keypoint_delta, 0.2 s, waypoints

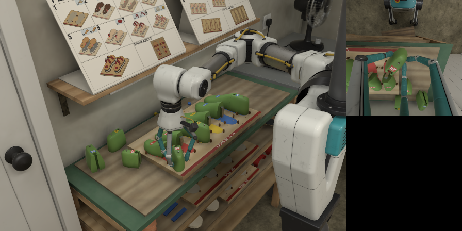R -32 680 818, -2 100 3, -94 -1 -33, 30, tips 0 -42 199, 7 7 198, -12 6 198. Base. Camera 785, -3 53 85, 100 5 0

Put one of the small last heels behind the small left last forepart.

R516493507481499505521501496t500521497i495484495m502488498 B500500500
